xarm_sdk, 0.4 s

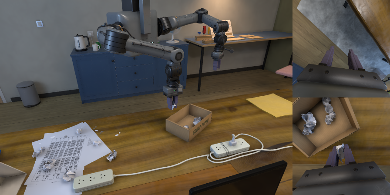R 456 -148 115, 0 0 -100, -31 -95 0, 22. L 400 433 178, 0 0 -100, 11 -99 0, 45. Base. Camera 1016 -847 624, -66 60 -45, 69 73 -4
right.set_servo_cartesian([455.6, -148.0, 115.0, 179.9, 0.1, -18.3])
right.set_gripper_position(202)
left.set_servo_cartesian([399.6, 432.7, 177.9, 180.0, 0.0, 6.2])
left.set_gripper_position(410)
base.move(0.0, 0.0, 0.0)

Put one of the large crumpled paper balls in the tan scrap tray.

right.set_servo_cartesian([506.8, -87.1, 109.6, 179.9, -0.1, -1.4])
right.set_gripper_position(0)
left.set_servo_cartesian([399.6, 432.6, 178.0, 179.9, 0.0, 6.2])
